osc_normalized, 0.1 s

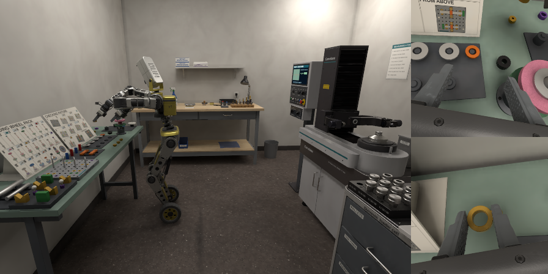R 619 -110 95, 69 1 -73, 0 -100 -1, 33. L 404 69 126, 71 -28 -65, -37 -93 0, 71. Base. Camera -49 2057 501, -16 -95 -27, -99 17 0

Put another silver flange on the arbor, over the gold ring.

[-0.116, 0.030, 0.091, 0.001, 0.007, -0.042, 1.00, 0.125, 0.026, -0.073, -0.003, -0.004, -0.044, -0.19, 0.000, 0.000, 0.000]
